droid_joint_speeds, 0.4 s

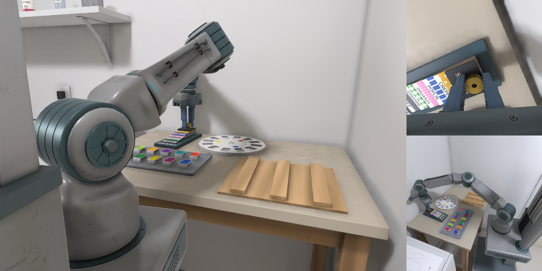R joints 28 63 64 65 -55 81 -30, 706 3 53, 0 -1 -100, 85 -53 0, 23. Torso joints 403. Base. Camera -296 -246 255, 96 18 -23, 19 -98 1

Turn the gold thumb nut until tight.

[-0.09, -0.14, -0.31, 0.01, 0.27, -0.14, 1.88, 0.89, 0.002, 0.000, 0.000, 0.000]
